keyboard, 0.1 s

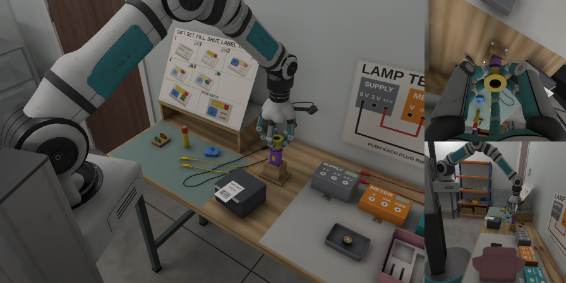R 165 646 870, 0 100 0, -93 0 -37, 36, tips 0 -26 147, 25 -8 146, 15 21 147, -15 21 147, -25 -8 146. Camera 1601, -4 59 80, 100 6 0

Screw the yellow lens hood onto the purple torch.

> f1 s1 e4 x15
